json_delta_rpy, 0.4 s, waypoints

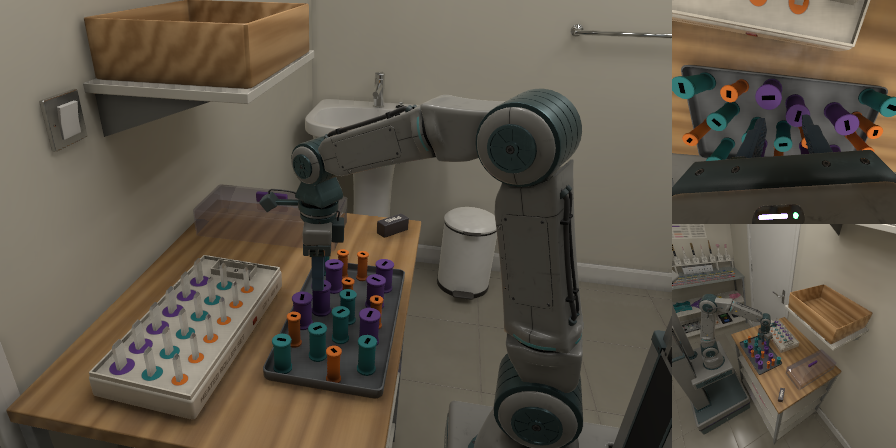R 430 -180 922, 0 0 -100, 19 -98 0, 47. Base. Camera 234 599 1450, 18 -87 -46, -98 -21 1

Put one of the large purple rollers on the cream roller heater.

{"arm": {"position": {"x": 1.0, "y": -20.3, "z": -8.8}, "rotation": {"roll": -0.5, "pitch": 0.3, "yaw": 4.6}}}
